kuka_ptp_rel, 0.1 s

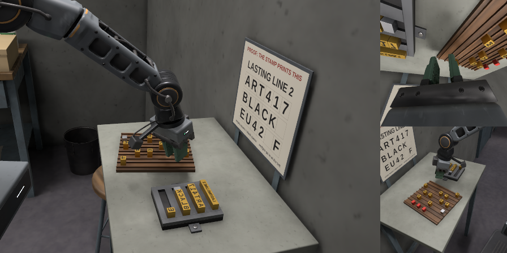R joints -17 31 97 10 39 -35, 557 175 932, 20 18 -96, -70 71 -1, 23. Torso joints 477. Camera 512 -533 1369, 9 89 -45, 99 -6 8

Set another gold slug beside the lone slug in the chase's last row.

PTP_REL {A1 -1.71, A2 0.29, A3 -0.36, A4 -2.96, A5 -1.00, A6 7.93}
